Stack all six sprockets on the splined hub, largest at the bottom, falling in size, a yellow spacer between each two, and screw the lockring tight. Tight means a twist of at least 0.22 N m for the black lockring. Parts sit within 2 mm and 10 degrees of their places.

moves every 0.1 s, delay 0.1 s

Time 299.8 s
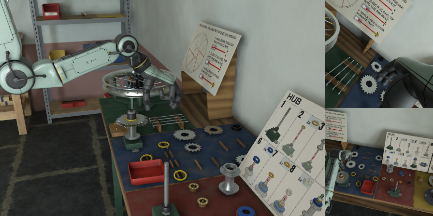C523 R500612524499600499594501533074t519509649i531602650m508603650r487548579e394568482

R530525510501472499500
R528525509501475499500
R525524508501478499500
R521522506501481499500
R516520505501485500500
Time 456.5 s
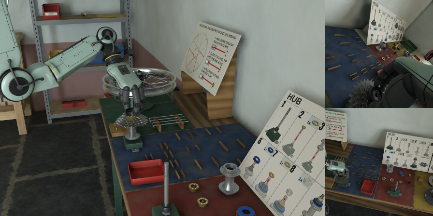C523 R473610515499600500567501426037t519527649i531583650m508583650r486552567e386575482

R499500499500461499500i500504500m500503500
R500500499501463500500t499499500m500502500
R500501500501466500500i500501500m500502500r500499503
R500501500501468499500i500499500m500501500r500498504
R499500500501470499500t500501500
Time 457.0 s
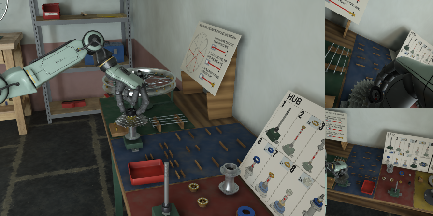C523 R473610515498600499599502485042t519525649i531587650m508585650r486552568e372575473

R499500500501471500500
R500500500501472500500
R501500500501473500500
R500500500501472500500
R500500500501471500500
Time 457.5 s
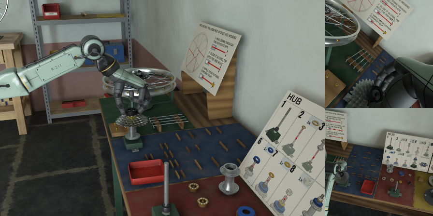C523 R473610515499600499592501539041t519526649i531586650m508586650r486550571e368574474

R500500499500471500500r500500501
R500501499500469500500r501499504
R499501500501466501500t501500500r501499505
R499500500501464501500r500499505
R500500499500462501500m501500500r500500503
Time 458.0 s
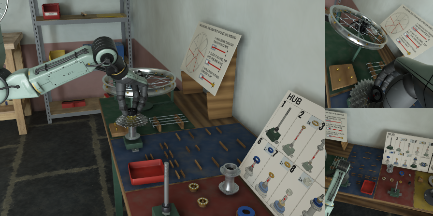C523 R472610515500600500554500584041t519526649i531586650m508586650r487549575e377575478

R500500499500461501500
R500500500500461502500r500500501
R500500500500469502500
R500500500499485501500
R499500500499496501500r500500501
